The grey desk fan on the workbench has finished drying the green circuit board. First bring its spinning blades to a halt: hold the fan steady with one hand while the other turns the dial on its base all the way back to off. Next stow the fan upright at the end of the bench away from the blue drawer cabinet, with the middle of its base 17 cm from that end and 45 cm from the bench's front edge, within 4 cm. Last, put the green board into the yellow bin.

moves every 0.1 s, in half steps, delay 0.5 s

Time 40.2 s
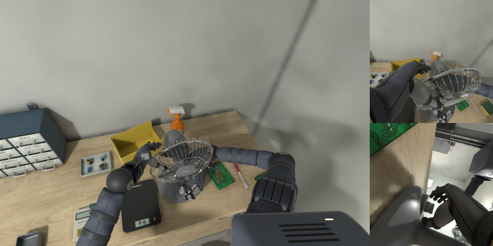C548 R507738356414546476527500404059t515510624i522585625m504585626r488584622l472586609e606684362 L485668357569567528537501407096t515511623i521394624m503394626r488393621l472396602e439660246

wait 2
Rt499496500
L498498501
hold
R501498502 L492492497
R504498503t499496500 L477478489
R513492504 L462464483
R536482509498502501500 L455458478
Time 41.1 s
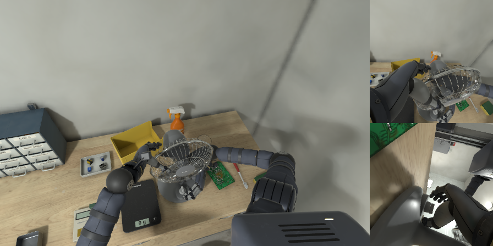C548 R507738356414546476527500404060t515510624i522585625m504585626r488584622l472586609e606684362 L485668357569567528537500407096t515512623i521394624m503394626r488393621l472397603e439660246

R557476511491508496500t500497500 L456458471499496498500
R574478509473520487500t501501500 L459462456500492500500
R580480506459530481500t501502500 L467472440500488500500
R573484510451534475500t501503500 L473482426500482500500
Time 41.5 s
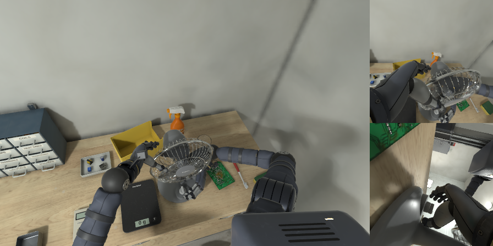C548 R508737357414546476527500404061t514509625i522585625m504585626r488584622l472586609e607683362 L480663355569567528537501407096t515512623i521394624m503394626r488393621l472397603e437658244

R562486516450532472500 L479492419500478500500e475492416
R551490521449530470500t500501500 L484498416500476500500
R541490524446526469500 L487500417499476498500
R532490527445524467500 L488500416499476498500
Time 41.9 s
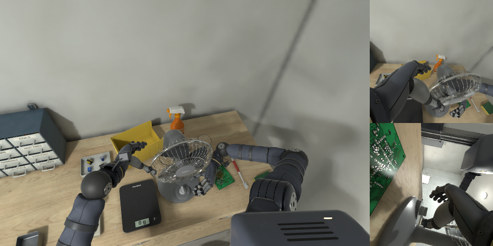C548 R523733360415549480512481403063t515507624i522585625m504585626r488585622l472586609e618674359 L471656346567567532542500409096t515512623i521394624m503394626r488393621l472397603e432655235

R524492528445520467500 L489500418500476500500
R515492528445518467500 L490500424498480501500
R504490529444516470500 L491500439498484501500
R497490529442514471500 L492502459500488500500
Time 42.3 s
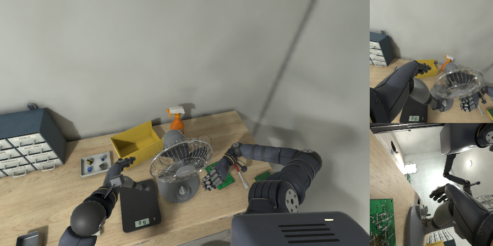C548 R535730364423559477483445418061t515509624i522585625m504585626r488585622l472586609e623669356 L467654328560567543558501419096t515512623i521394624m503394626r488393621l472397603e428654216

R489488531441512472500 L495502478499494498500
R481488528440514475500
R473488527439514477500 L500500500
R467490524438514480500
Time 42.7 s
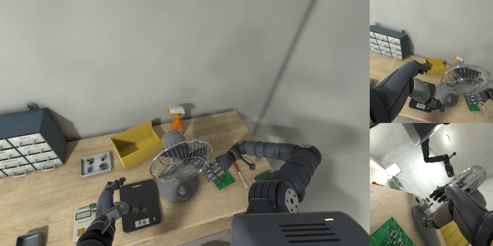C548 R539728369434564460457424451061t515509624i522585625m504585626r488585622l472586609e621667360 L464654312552567553570501429096t515512623i521394624m503394626r488393621l472397603e428654200

R459490521438516484500
R453490517439518486500
R447492516439520486500
R443496511438524489500
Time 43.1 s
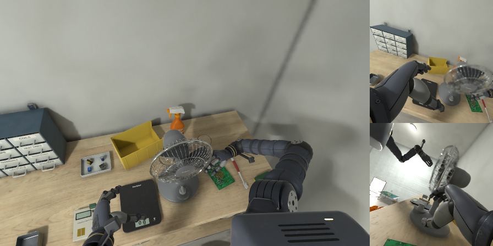C548 R536725375440552439439421493061t515509624i522585625m504585626r488585622l472586609e615669365 L464655310551567554572500431096t515512623i521394624m503394626r488393621l472397603e428655197

R442498505442526492500
R444500500447526493500
R451502496457524495500
R468504494473518496500
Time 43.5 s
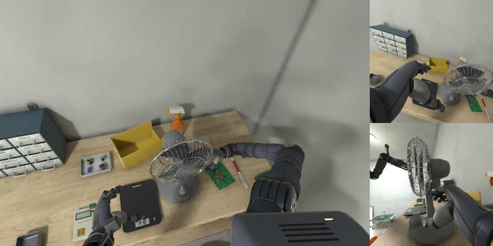C548 R525722379436527428432436536061t515509624i522585625m504585626r488585622l472586609e611675364 L464655310551567554572500431096t515512623i521394624m503394626r488393621l472397603e428654197

R482502496487512496500
R492500497495506498500
hold
hold
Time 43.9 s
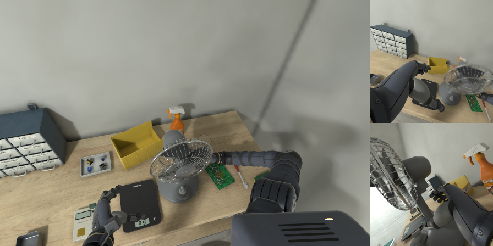C548 R513721379424503435439460569061t515509624i522585625m504585626r488585622l472586609e611681360 L464655310551567554572500431096t515512623i521394624m503394626r488393621l472397603e428654197

hold
hold
hold
R499500498
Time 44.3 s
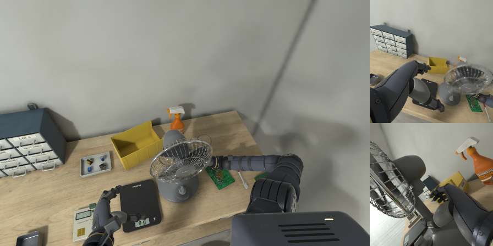C548 R510722379421500439443466574061t515509624i522585625m504585626r488585622l472586609e612683359 L464655310551567554572500431096t515512623i521394624m503394626r488393621l472397603e428654197

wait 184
R494498496t500504500i499495500m500495500r500496500l500496500
R486498491t500505500r500495500
R477498481i500495500m500495500r500495500l500496500
R466498473t500504500i500495500m500495500r500495500l500496500
R456496466500498500500t500504500
R453496466t500508499i500496500m500497499
R456498466t500502500i500499500m500499500e488526486
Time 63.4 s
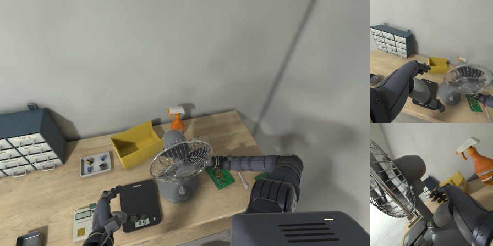C548 R509721378421500439443466574057t515511624i521582625m504582626r488583622l472584609e612683358 L464655310551567554572500431096t515512623i521394624m503394626r488393621l472397603e428654197

R462498470
R474496480i500501500
R485498488
R493500495
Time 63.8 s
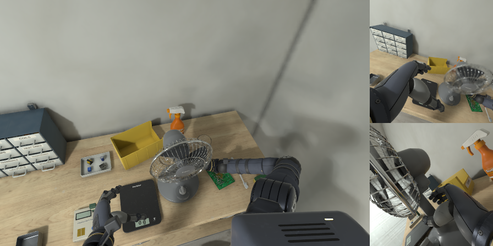C548 R501721372421500438442466574046t515516624i521576625m504576626r488577622l472579609e609687357 L464655310551567554572500431096t515512623i521394624m503394626r488393621l472397603e428654197

hold
hold
hold
hold
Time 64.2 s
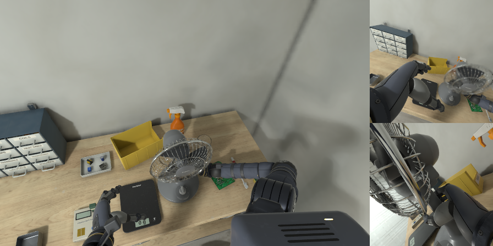C548 R494720366421500438442466574044t515518624i521576625m504576626r488577622l472579609e607691355 L464655309551567554572500431096t515512623i521394624m503394626r488393621l472397603e428654197

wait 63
Rt500505500i500495500m500494500r500495500l500496500
hold
Rt500505500i500495500m500494500r500494500l500496500
Rt500504500i500495500m500494500r500494500l500495500
Rt500504500i500495500m500494500r500494500
Rt500504500i500495500m500494500r500494500l501495500
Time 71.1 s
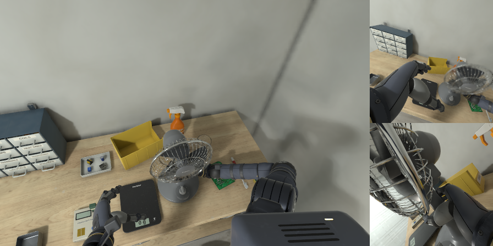C548 R493720366421500438442466574044t515518624i521576625m504576626r488576622l472579609e607691355 L464655310551567554572500431096t515512623i521394624m503394626r488393621l472397603e428654197

Rt500505500i500495500m500494500r500494500l501495500
Rt500505500i500495500m500494500r500494500l500495500
Rt500505500i500495500m500494500r500494500l500495500
Rt500505500i500495500m500494499r500494500l500495500
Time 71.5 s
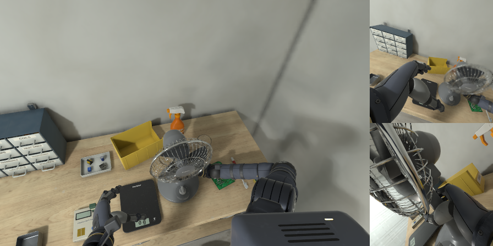C548 R493720366421500438442466574030t515524625i521569625m504567626r488568622l472573609e607691355 L464655310551567554572500431096t515512623i521394624m503394626r488393621l472397603e428654197

Rt500505500i500495500m500494499r500494500l500494500
Rt500505500i500495500m500494500r500494500l500494500
Rt500505500i500499500r500495499l500494500
Rt500503499i500498499m499500500r500496499l500492500
